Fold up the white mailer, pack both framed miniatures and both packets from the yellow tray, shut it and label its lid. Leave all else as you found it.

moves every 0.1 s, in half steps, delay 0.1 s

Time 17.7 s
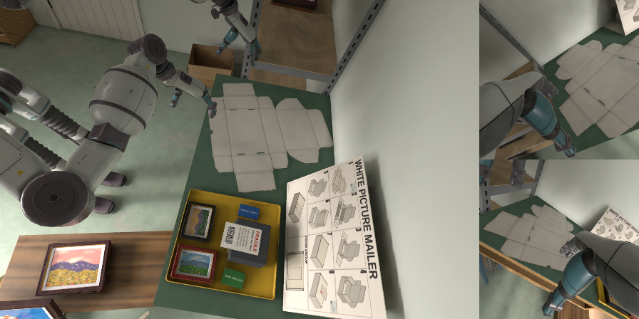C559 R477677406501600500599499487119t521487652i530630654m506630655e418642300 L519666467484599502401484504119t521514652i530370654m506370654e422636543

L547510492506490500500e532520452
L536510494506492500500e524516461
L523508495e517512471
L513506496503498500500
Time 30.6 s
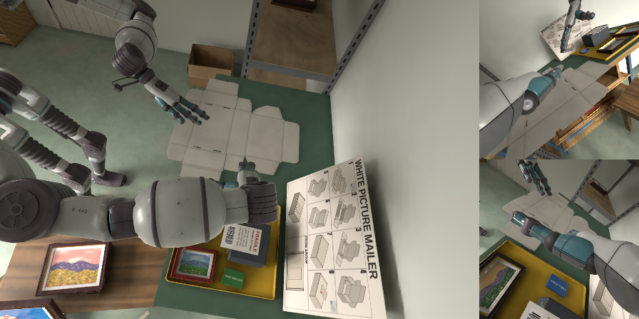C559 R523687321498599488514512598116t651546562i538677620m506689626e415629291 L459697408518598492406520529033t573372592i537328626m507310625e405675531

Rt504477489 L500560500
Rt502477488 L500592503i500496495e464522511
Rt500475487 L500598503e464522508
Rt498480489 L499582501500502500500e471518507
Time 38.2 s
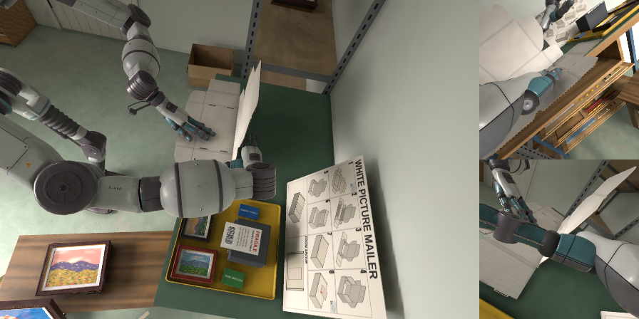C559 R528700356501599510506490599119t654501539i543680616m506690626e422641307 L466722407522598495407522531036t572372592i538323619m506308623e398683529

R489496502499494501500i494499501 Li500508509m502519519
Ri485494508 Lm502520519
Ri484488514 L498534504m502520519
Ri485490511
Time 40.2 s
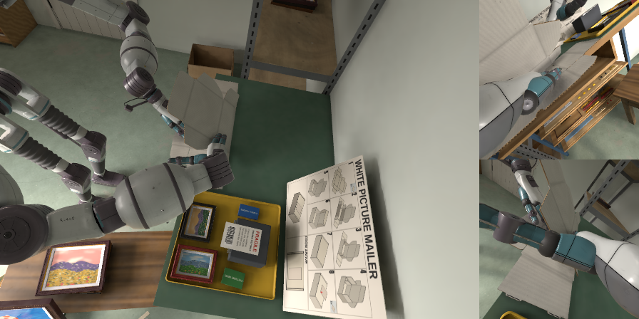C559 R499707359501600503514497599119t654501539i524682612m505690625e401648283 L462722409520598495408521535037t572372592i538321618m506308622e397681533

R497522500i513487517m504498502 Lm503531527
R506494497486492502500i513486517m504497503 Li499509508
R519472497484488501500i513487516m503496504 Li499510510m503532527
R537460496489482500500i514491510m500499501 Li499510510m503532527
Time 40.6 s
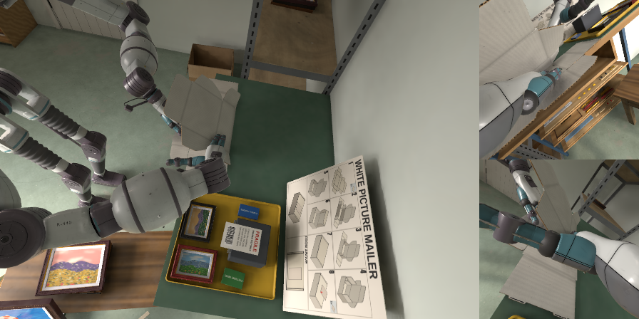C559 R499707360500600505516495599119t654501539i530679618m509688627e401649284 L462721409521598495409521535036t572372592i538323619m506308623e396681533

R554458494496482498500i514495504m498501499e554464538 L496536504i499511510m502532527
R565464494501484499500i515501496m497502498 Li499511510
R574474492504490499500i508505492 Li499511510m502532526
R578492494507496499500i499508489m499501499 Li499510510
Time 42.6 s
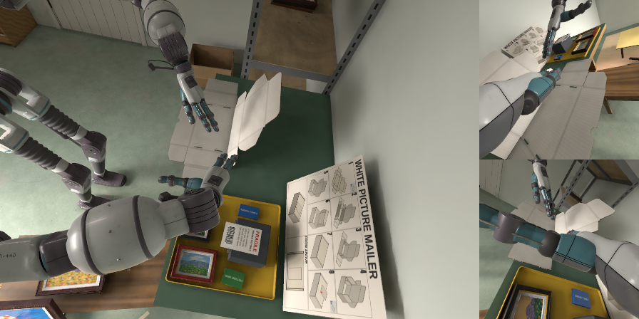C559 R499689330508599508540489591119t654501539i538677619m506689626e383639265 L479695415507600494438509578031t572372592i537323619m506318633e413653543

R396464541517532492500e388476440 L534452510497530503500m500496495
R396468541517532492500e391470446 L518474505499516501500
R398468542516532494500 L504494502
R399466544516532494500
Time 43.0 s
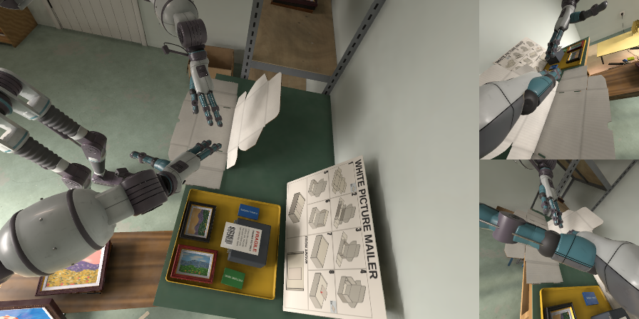C559 R479682339516598515559478578119t654501539i538677619m506689626e361634253 L485686417504600492455509589034t572372591i537323619m506311626e417645543

R415472537514526495500
R452486522
hold
R504504499503500500500
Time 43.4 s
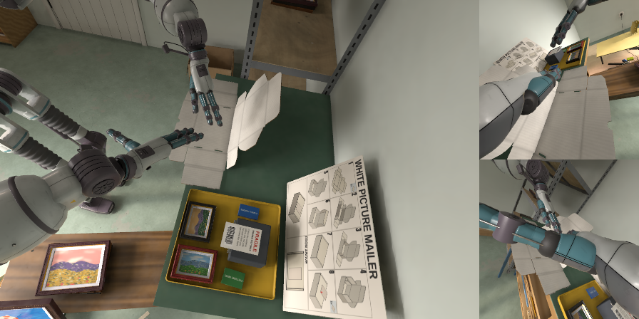C559 R463676347523595520571470564119t654501539i538677619m506689626e346628247 L485686417504600492455509589034t572372591i537323619m506311626e417645543

hold
hold
hold
hold
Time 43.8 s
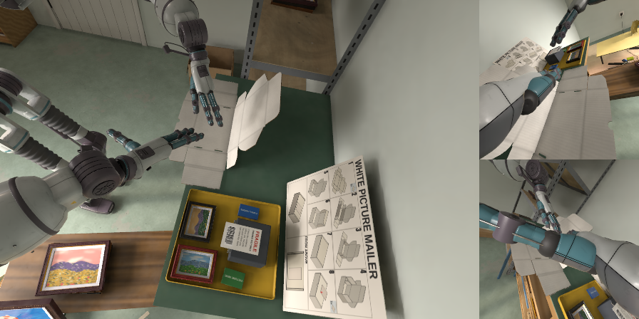C559 R463676346523595521571469563119t654501539i538677619m506689626e345628247 L485686417504600492455509589034t572372591i537323619m506311626e417645543

hold
R500502500
hold
R497500500
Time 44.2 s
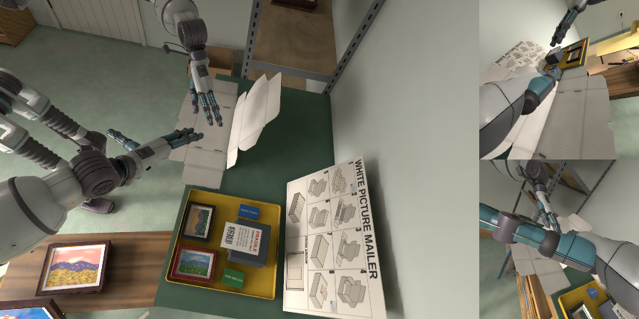C559 R463676346523595521571469564119t654501539i538677619m506689626e345628247 L485686417504600492455509589034t572372591i537323619m506311626e417645543

hold
hold
hold
Lt512507504i498504506m500507507
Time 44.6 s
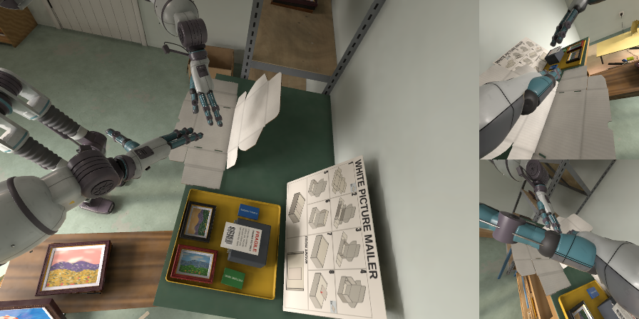C559 R463676346523595521571469564119t654501539i538677619m506689626e345628247 L485686417504600492455509589034t572372591i537323619m506311626e417645543

Lt527535522i492514515m499545527
Lt520571545i487533527m499606516
Lt482600555i489535524m501618471
Lt426609539i492532517m503582440
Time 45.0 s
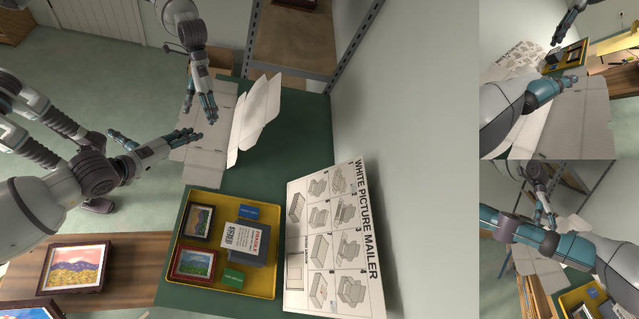C559 R463676346523595521571469564119t654501539i538677619m506689626e345628247 L485686417504600492455509589034t594438635i525352645m506416642e417645543

Lt435572518
Lt458532502
Lt487513496m501501495
Lt492507498
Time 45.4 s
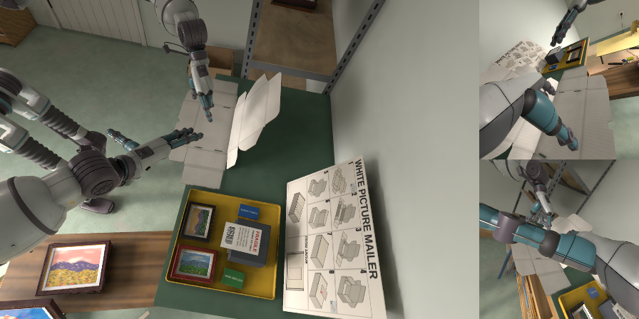C559 R463676346523595521571469564119t654501539i538677619m506689626e345628247 L485686417504600492455509589080t528508654i521370652m508446594e417645543

Rt499497508i499497503m500498503
Rt486486543i493487514m499473520
Rt459478575i488472524m499408525
Rt425481587i488462527m501376482
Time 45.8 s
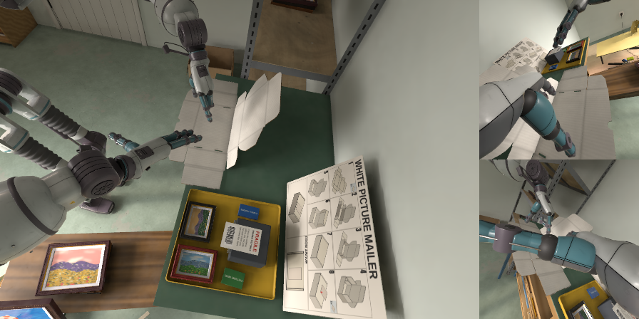C559 R463676346523595521571469564119t640486582i531664633m505652650e345628247 L485686417504600492455509589085t522514652i521370652m509446593e417645543

Rt395497569i491472517m503402445
Rt411507538i495479510m502458445
hold
Rm501499493
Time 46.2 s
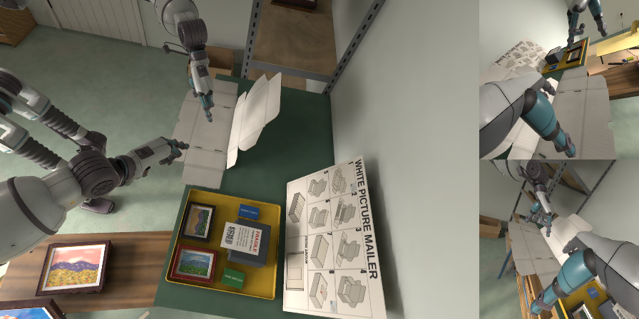C559 R463676346523595521571469564088t530484652i522631652m508554595e345628247 L485686417504600492455509589086t522514652i521370652m509446593e417645543

Rt492502501
Rt495506501i500493502 Lt499495502i500506502
R494508517500506497500t497510501i500489502 L508502503501508501500t499491501i500512502
R484516539503516492500t499512501i500487501 L522504507504518502500t500488501i500514502
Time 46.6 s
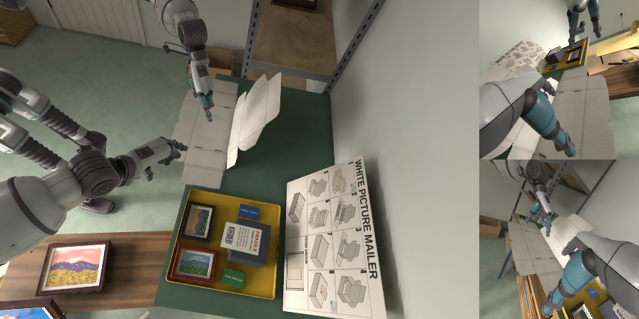C559 R463676347523595521571469563082t522488652i521626654m509554593e345628247 L485686417504600492455509589082t521512652i521373653m509446593e417645543

R478522558505522487500t500512501i500489500e488554511 L532506508504524502500t500488501i500513501
R476522563508524485500i500490500e484580521 L535506511506528500500i500510500
R474524567508526485500i500490500e486598529 L535508511507528502500i500510500
R473524571508528482500t500501498i500489500 L538506512507530502500t500498498i500510500
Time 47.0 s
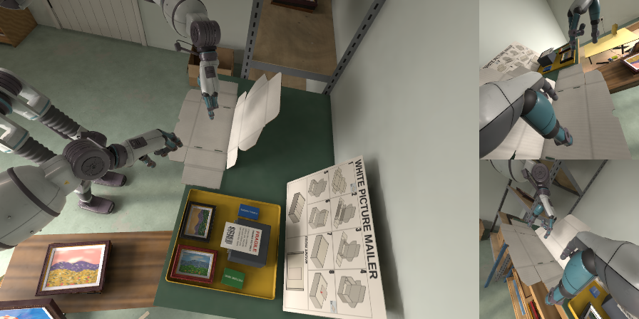C559 R459681358534592520576461551059t522503654i521610654m509554593e343638249 L491688419503600495471505596059t521498655i521390655m509446593e421644540

R471526578507530480500t500505499i500489500 L542510513507532502500t500495499i500511500
R471528581508532479500t500508500i500494500 L541512512507532502500t500492500i500510500e533490462
R471528584508532479500t500510500i500495500 L538512512507530502500t500490500i500504500
R469530582509532481500t500511500i500495500 L529516508504522502500t500489500i500503500
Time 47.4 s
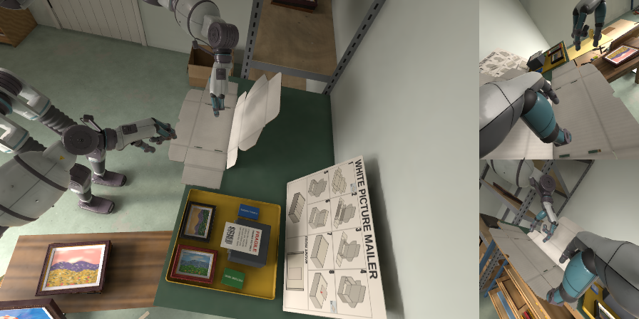C559 R454685373549585517579448532048t522508653i521599654m509554593e340663260 L499690422501600500493500600047t521492653i521403655m509446593e427643533

R469532582508532482500t500511500i500496500 L520524507504516502500t500490500
R478534574506528483500t500503500i501494500m500500499e459632630 L510524505t500498500i500506500
R491540565502522487500t501515498i502482497m500500497e468598613 L504522502503504500500t501487498i502517497m500500497
R505548550502514493500t500501500i500501500m499500500e479568587 L503524500t500499500i500499500m499500500
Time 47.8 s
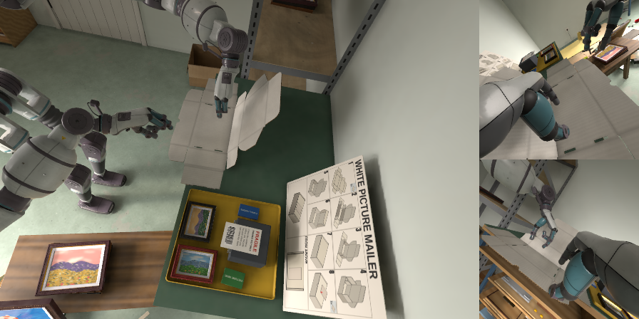C559 R450692388561578511577438513035t522518653i522592654m509554593e333693285 L503694423500600502503498600035t521482653i522408655m509446593e430644528

R515548537500510497500t500502500i500502500m500500501e487546566 L501524499t500499500i500497500m500500501
R519552529t499496501i498510502e494532549 L500526500t500502501i499491501
R521548526499504499500e498526542 L500520500
R523544522500504500500i499503500e504522537 L500524500
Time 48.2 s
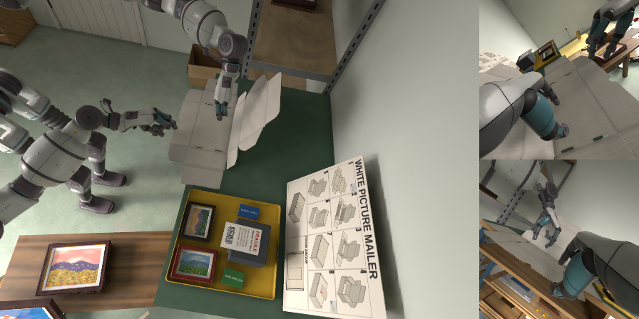C559 R453701395564577507576436509032t522522653i522593655m509554593e330704299 L503699423500600502504498600032t522479653i522407654m509446593e430645527

R530532515e514516530 L500526500
R538516509500502500500e525508521 L500522500
R542506505e531504513 L500522500
R544500501e534500507 L500520500
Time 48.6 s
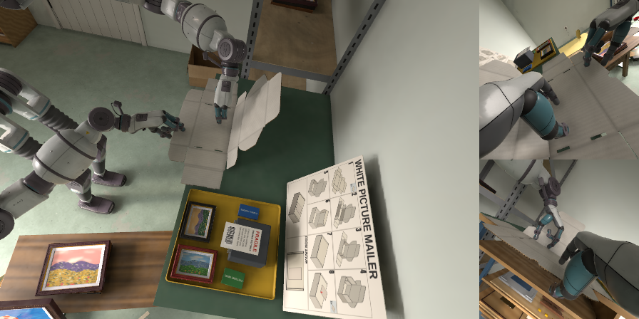C559 R460707398564577505576436507033t521521654i521595654m509554593e332708306 L503704423500600502504498600032t522479654i522406654m509446593e429648527

R544498498e534498504 L500520500
R533500497e524498502 L500520500
Re513500502 L500522500
R506500500 L499524501
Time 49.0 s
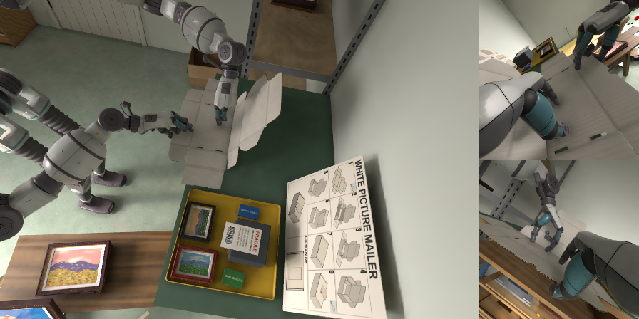C559 R467707398564577505577436507035t521519654i521595654m509554593e339707307 L503706423500600501504499600032t522479654i522407654m509446593e429649526

Rt500503499 Li500497501
Rt500504499 L500524503503500500500
hold
Lt499500500i499496501
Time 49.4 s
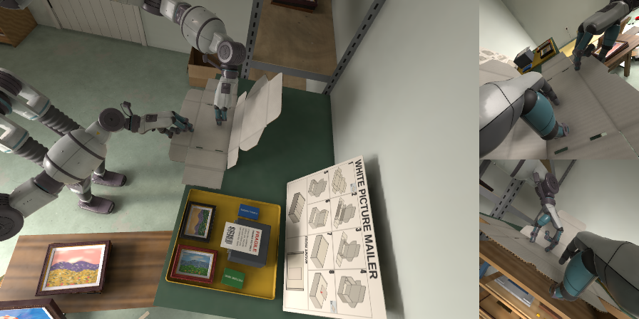C559 R467707398564577505576436507034t521520653i521595654m509554593e339708307 L503706423501600501503499600031t522478653i522407654m509446593e428649527

R503488497t501503500 L500526503
R503466494500498500500 L501530501501500501500i499496501
R506450495500500500500 L501532501i499495501
R512446495500506503500t500503500e535496506
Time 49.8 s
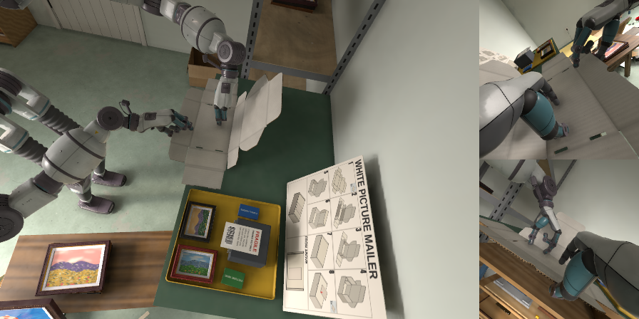C559 R467703397564577506576436507034t522520653i521595654m509554593e340707306 L503706423500600500503500600031t522478653i522407655m509446593e428649527

R523448495500512506500e549502523 Lt499501500
R534450496500516511500t499505500e562504538 Li499494500
R544456495499518514500e571504548 Lt499501499
R551464494499518517500t499507500e576502553 Li499493501
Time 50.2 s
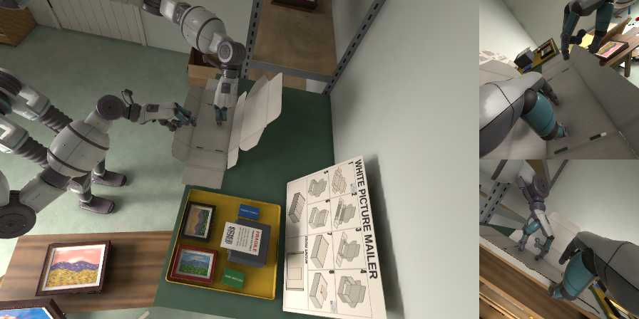C559 R471693396561579501579439500036t522518653i521595654m509554593e348707310 L503706423500600500503500600032t522479653i522407654m509446593e428650526

R554476494499516517500e573498550 Li499493501
R558482493501514516500t499509499e569492543 Lt499500500
R561492493501510516500t499510499 Lt499500501i499492501
R561504493501504516500t500511499
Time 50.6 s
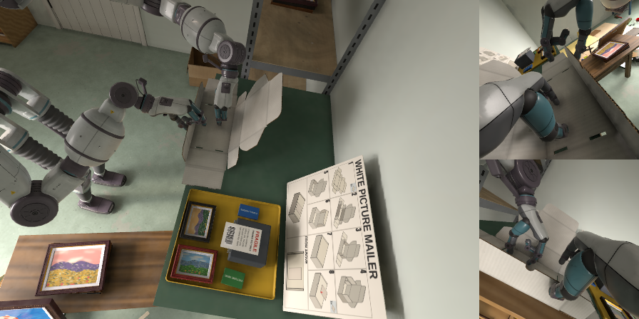C559 R481688395552585495585448491036t521518654i521595654m509554593e362707319 L503706423500600499503501600032t521479652i522407654m509446593e428650527

R561516493499500514500 Li499492501
R558524493501500513500t501509499 Li499492501
R551530494501500510500t501508499e528488504
R540532496 Li499491501
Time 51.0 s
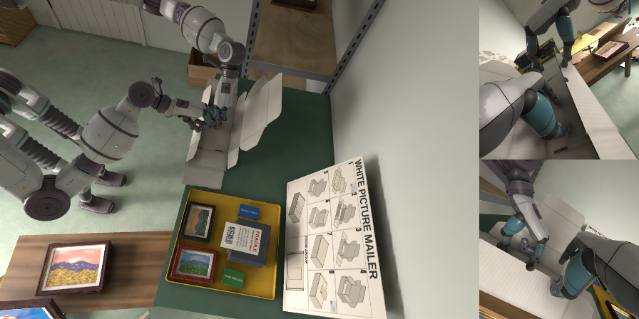C559 R491691393543590495590457490031t521523653i521595654m509554593e372704324 L503706423500600500503500600031t521478653i521407655m509446593e428649526

L500532500t499502501
R506510497500500497500t502506499
R485498498499500493500
R460484501498500489500 Li499491500
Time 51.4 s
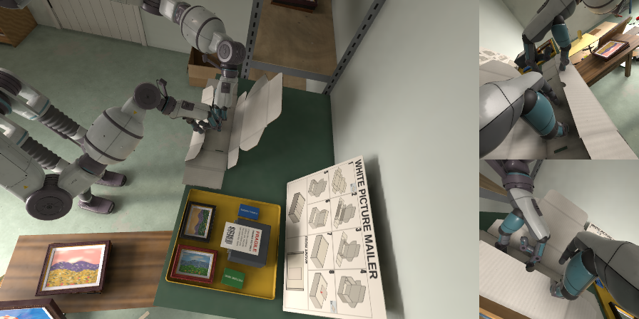C559 R493692393542591495590458490032t521523653i521595654m509554593e374703324 L503706423501600500503500600031t521477654i521406655m509446593e428649527

R440480506499500484500 Lt499503500
R429490508499498482500t501502500e437520476 Li499490500
R426510508498492480500t501500501e423516460
R429528508498484480500t500498501e411508441 Lt499504500
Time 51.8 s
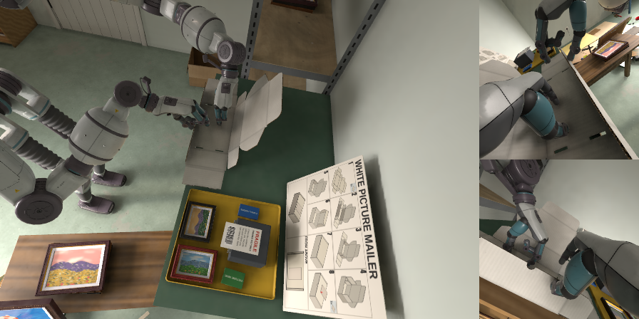C559 R480688395552585495585448492027t522527652i521595654m509554593e365706321 L503706423500600500503500600031t522478653i521406654m509446593e428649526

R449530506499484484500t500497501 Li499490501
R476520503500490492500t499496500
R496510501t499496500
Li499489501
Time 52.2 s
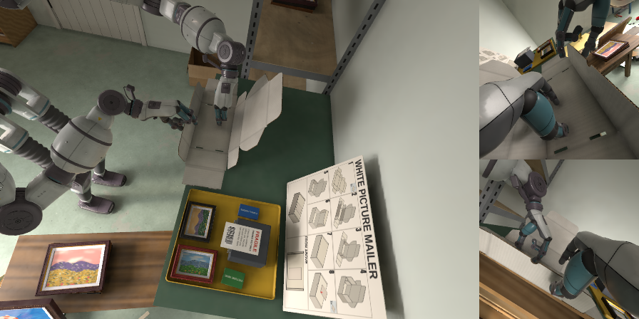C559 R471691396560580499580440499032t522522653i521595654m509554593e352707312 L503706423500600500503500600031t522478653i521406654m509446593e428649527

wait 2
Lt499505501i499489501
R507506499
Li499488500
Li499488500
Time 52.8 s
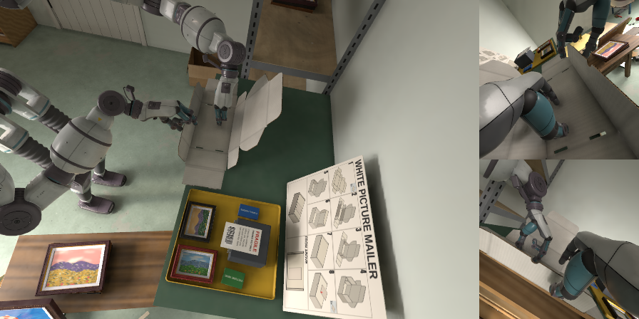C559 R471692396560580500580440499033t521521653i521595654m509554593e351707312 L503706423500600500503500600031t522478653i521406655m509446593e428649527

hold
Lt498505500
R506498495500498503500
R512472475508494515500 Lt498506500
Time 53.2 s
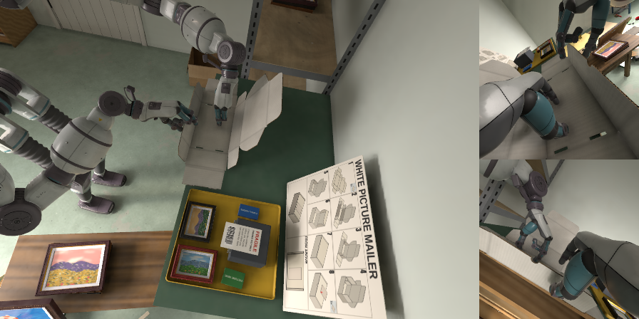C559 R472692396560580500580440499033t521521653i521595654m509554593e351707312 L503706423500600500503500600032t522478653i521404654m509446593e428649526

R521446449517490525500e549454441
R530442429521488529500e553438422
R535458422523488534500 Li499491501
R546484414524488532500 Lt499503500i500494501
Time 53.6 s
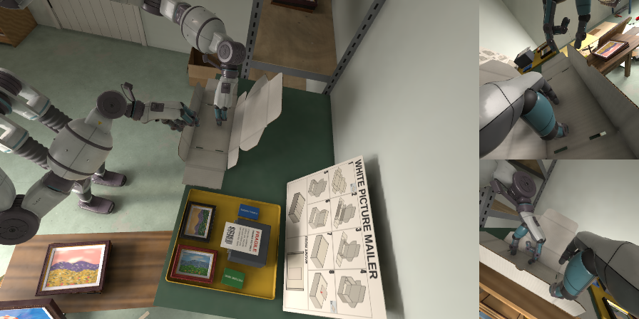C559 R474684388549587510587451499033t521521653i521595654m509554593e359700302 L503706423500600500503500600033t521478653i521404654m509446593e428649527

R555506406527488530500 Lt500497500i500502500m500500498
R561526401530490530500 Lt500492499i501507499m500501496
R562536399528492528500 Lt500491499i501508499
R558556409527494524500 Lm500500496
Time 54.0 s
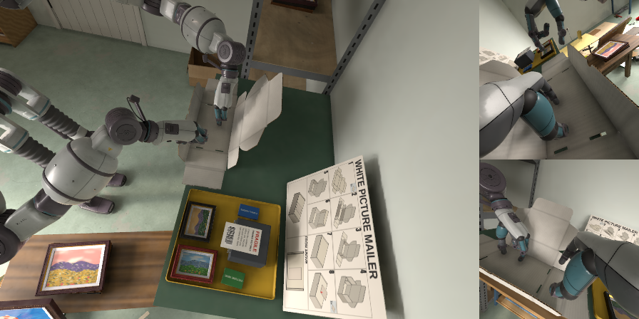C559 R482683371528591529596471499033t521521653i521595654m509554593e361688288 L503706423501600500503500600033t521479653i521405654m509446591e428650527

R553574424523496519500 Lt501492500m500500496
R562568452511506517500 Lt500495500i500505500m500500496
R580544478494516517500 Lt500496500i500504500m500500496
R591520501481522515500 Lt500498500i500503500
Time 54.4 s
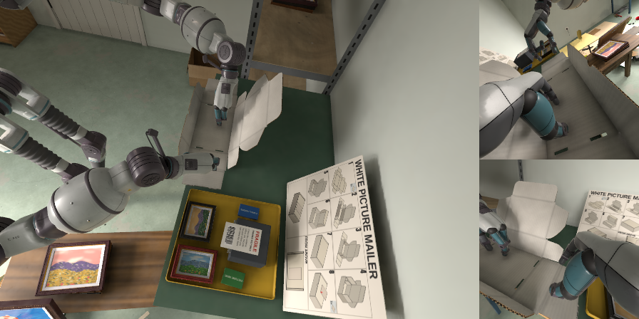C559 R493695356514589543599486498033t521521653i521595654m509554593e362684283 L503706422501600501503499600030t521477653i522406654m509447586e429650526

R590512515475524512500 Lt500498500i500502500m500499499
R569518531488518508500e573498556 Lt500499500i500502500m500499501
R545530543504508504500 Li500501500m500499503
R508528536514494501500 Lm500500504
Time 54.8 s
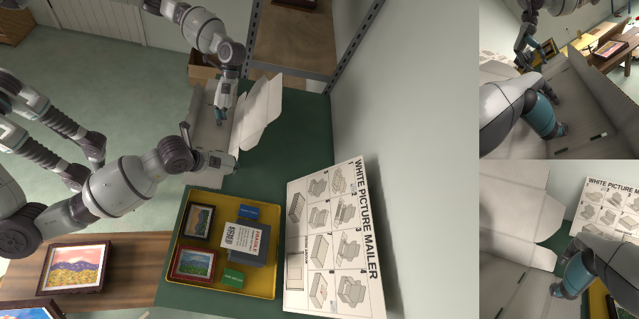C559 R510699359510594533599495485033t521521653i521595654m509554593e380684296 L503706422500600500503500600031t522477653i521406654m509446584e429649526

R480518529519484497500 Lt499500500
R464502522524478497500i501495500 Lm500500503
R461490511528476498500i500495500
R461478511523472498500i500497500 Li500498501m500500502
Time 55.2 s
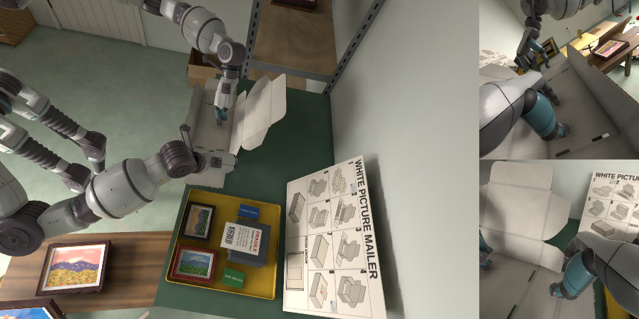C559 R506701364508589544600495492034t521521653i521596654m509554593e376686295 L503706423500600501503499600032t523479653i522408654m509446588e428649526

R462476524514470501500i500497500 Lt499498500i500500501
R470478544506480500500
R483486562503494500500 Lm500500499
R495498572501506501500
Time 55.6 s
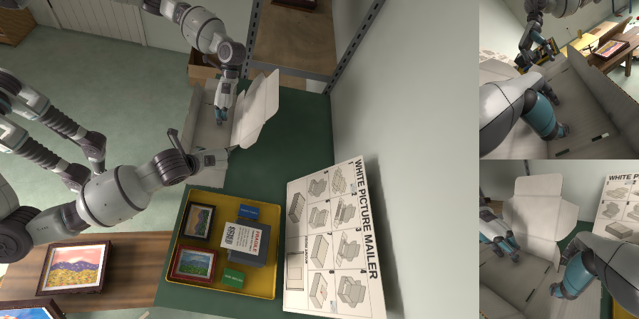C559 R498696369500584554599494509033t521521653i521594655m509554593e373685291 L503706423501600500503500600032t523479653i522408654m509446590e428649526

R507504572501514501500 Lt499498500
R518510570500516500500i500501500 Li500499500
R528516564499514501500 Lm500500501
R539520548499510501500
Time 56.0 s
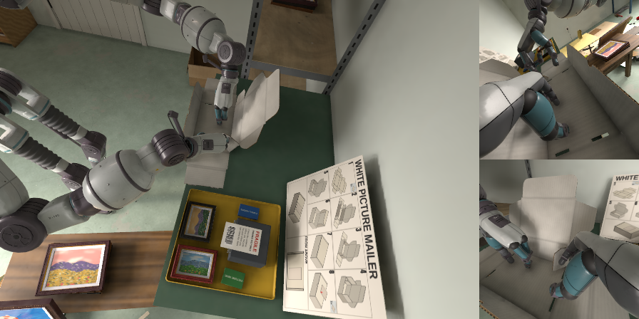C559 R499696383504584555600494501032t521521653i522593655m509554593e376690300 L503706423501600500503500600032t523479653i522408654m509446589e428649526

R541522533500506500500 Li500498501
R526518514i500501500 Lm500500501
R506506495i500502500
R479490471500498500500
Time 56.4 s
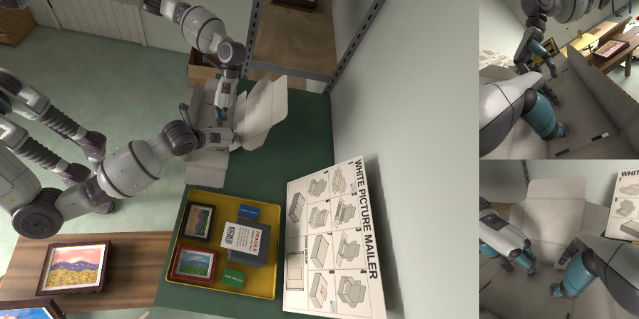C559 R505699390506584554600495497032t521521653i522593654m509554593e380692307 L503706423500600500503500600032t523479653i522408654m509446590e428649526

R460480447500494500500
R464484425500490500500e464474428
R477490418499486501500 Lt499499500
R487484433493478501500 Lm500500501
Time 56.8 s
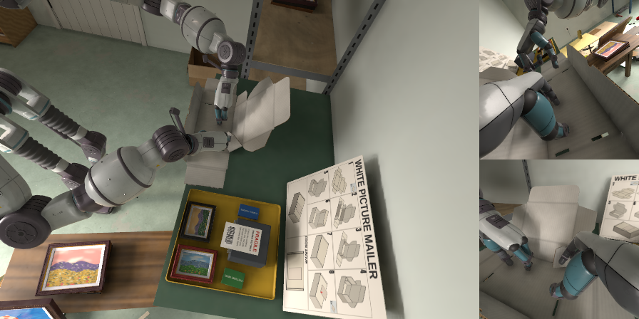C559 R498696381505584554600494500033t521521653i522595654m509554593e375689299 L503706423501600500503500600032t523479653i522408654m509446590e428649526

R491474457486470499500
R491470476480466499500
R491470484479464500500
R492470485480464499500
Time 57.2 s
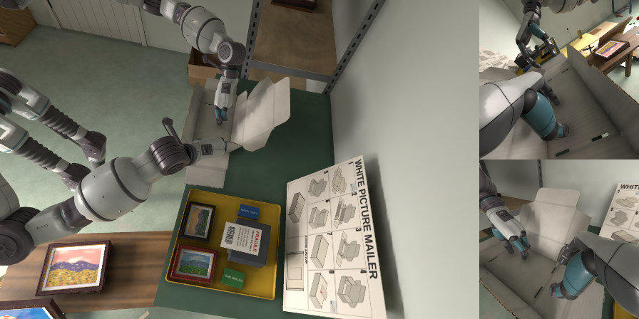C559 R495691371496588547598494519033t521521653i522595654m509554593e376680289 L503706423501600500503500600032t523479653i522408654m509446591e428649526

R495472488480464499500
R499476493479464495500
R504480499479466492500
R508488506481468491500
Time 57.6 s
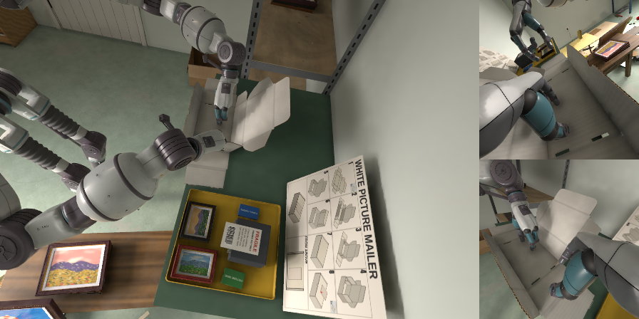C559 R492685368489594531590497543033t521521653i522595654m509554593e384672286 L503706423501600500503500600032t523479653i522408654m509446591e428649526

R512492510481468488500
R515496516481468485500
R518498519479468484500
R519500521481470482500
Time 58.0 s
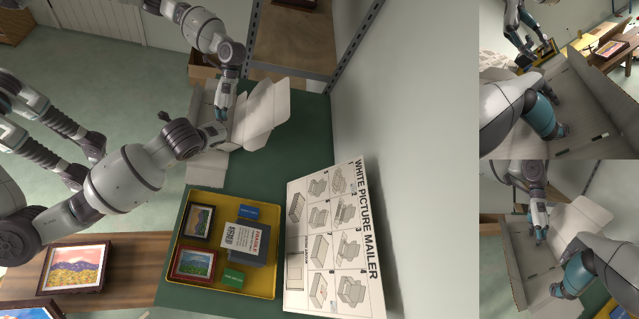C559 R494683369492599515578497563033t521521653i522595654m509554593e390667287 L503706423501600500503500600032t523479653i522408654m509446591e428649526

R520500519481470482500
R519502518482470484500
R518500519482470484500
R518502519484470482500
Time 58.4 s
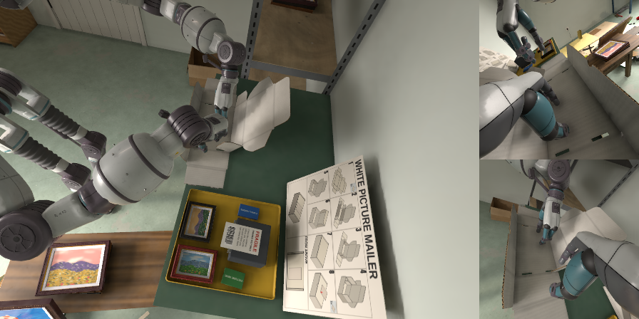C559 R498682373503600500562498579033t521521653i522595654m509554593e396664290 L503706423501600500503500600032t523479653i522408654m509446591e428649526

R518502519482470481500
R519502518481470482500
R519502518482472484500
R514502512488482490500
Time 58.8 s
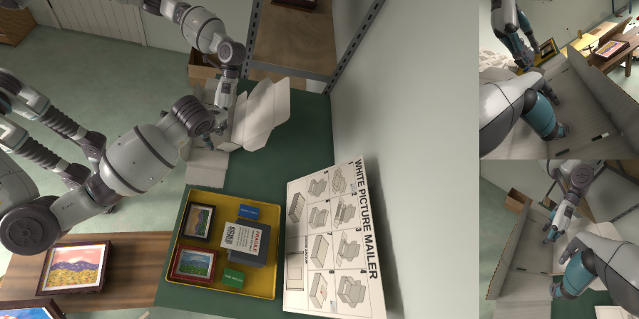C559 R501682376517598489544502590033t521521653i522595654m509554593e400661292 L503706423501600500503500600032t523479653i522408654m509446591e428649526

R507504505496492496500
hold
hold
R510536502501498501500t500502500i500499500
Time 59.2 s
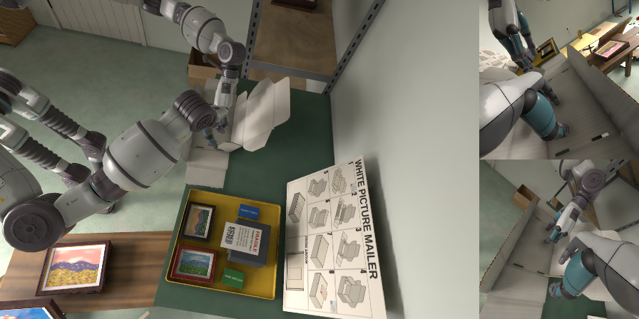C559 R503682377523596486536505593033t521521653i522595654m509554593e402660293 L503706423501600500503500600032t523479653i522408654m509446591e428649526

R515568502501496501500t500505500i500496500
R515580502
R511562500t500505500i500496500
R505538506t500504500i500496500
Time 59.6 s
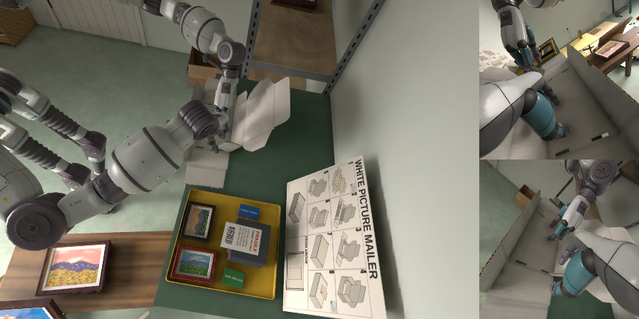C559 R504692378522597487534505594028t521525653i522592654m509554593e401664295 L503706423501600500503500600032t523479653i522408654m509446591e428650527

R504518513t500504500i500496500
R505502517t500504500i500496500
R503502519500502500500t500504500i500496500
Rt500504500i500496500
